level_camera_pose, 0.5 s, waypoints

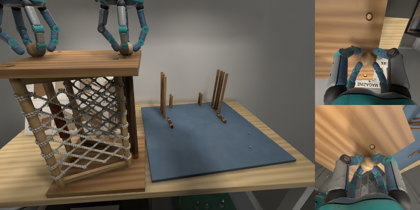R -71 40 369, 0 100 -1, 99 0 14, 26, tips 0 -19 122, 19 0 123, 0 20 123, -20 0 123. L -264 40 353, 0 100 0, -61 0 -79, 41, tips 0 27 123, 27 0 123, 0 -27 123, -27 0 123. Base. Head -17 27. Camera 392, 0 45 89, 100 0 0
R482510342500600499599500514026t500500500i500500500m500500500r500500500 L434510338500600500439500421041t500500500i500500500m500500500r500500500 B500500500 E500500

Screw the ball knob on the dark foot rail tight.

R482510342500600499600500495011t500513494i480501490m499479490r522501488
